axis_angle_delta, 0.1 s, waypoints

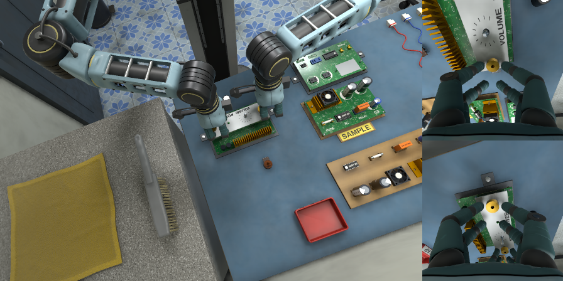R 467 -56 54, 1 8 -100, -100 8 0, 28, tips 19 -22 131, 19 22 131, -19 20 130, -19 -20 130. L 445 91 54, 0 8 -100, -100 8 0, 26, tips 19 21 131, 19 -21 131, -19 -14 128, -19 14 128. Base. Camera 731 -40 660, -35 -7 -93, 19 97 -14

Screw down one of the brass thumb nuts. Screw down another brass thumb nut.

right position: -1.6 -0.9 0.0; rotation: 0.00 0.00 1.00 60.4; gripper: 2.8; thumb: 0.0 0.0 0.0; index: 0.0 0.0 0.0; middle: 0.0 0.2 0.1; ring: 0.0 -0.2 0.1
left position: -1.6 -0.9 0.0; rotation: 0.00 0.00 1.00 60.7; gripper: 2.7; thumb: -0.1 0.1 0.0; index: 0.0 0.0 -0.1; middle: 0.0 -0.7 0.2; ring: 0.0 0.7 0.2
base: 0.0 0.0 0.0
